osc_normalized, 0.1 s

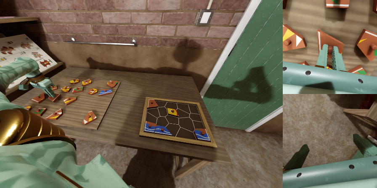R 402 -364 1000, 1 1 -100, 42 91 1, 110. L 187 809 857, 1 0 -100, -38 93 0, 12. Base. Head 37 42. Camera 174 51 1284, 59 45 -67, 60 -80 0

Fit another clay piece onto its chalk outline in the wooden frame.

[0.000, 0.000, 0.000, 0.000, 0.000, 0.000, -1.00, 0.028, -0.060, 0.052, -0.005, -0.004, -0.088, 0.99, 0.000, 0.000, 0.000, 0.000, 0.000]
